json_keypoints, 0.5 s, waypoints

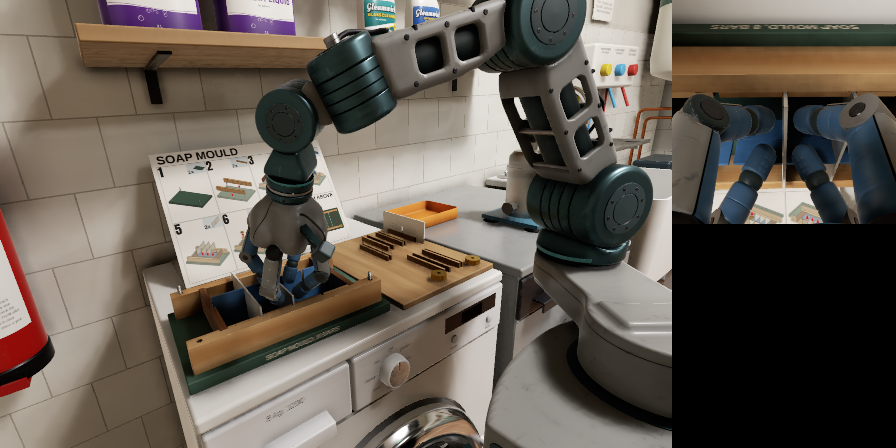R 452 243 80, 33 -1 -94, 74 63 25, 27, tips 0 -23 157, 24 0 157, 0 23 157, -23 0 157. Base. Camera 7 466 327, 76 -57 -30, -61 -79 -7
{"arm": {"points": [412.3, 245.0, 193.0, 434.5, 228.5, 73.9, 469.2, 258.2, 85.5], "thumb": [0.0, -23.1, 157.2], "index": [23.6, 0.0, 157.1], "middle": [0.0, 23.0, 157.0], "ring": [-23.0, 0.0, 157.2]}, "base": [0.0, 0.0, 0.000]}

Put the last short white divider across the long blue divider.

{"arm": {"points": [420.0, 210.9, 232.7, 441.6, 199.6, 112.9, 476.0, 228.9, 125.5], "thumb": [0.0, -22.9, 157.2], "index": [23.3, 0.0, 157.2], "middle": [0.0, 22.9, 156.9], "ring": [-22.8, 0.0, 157.2]}}
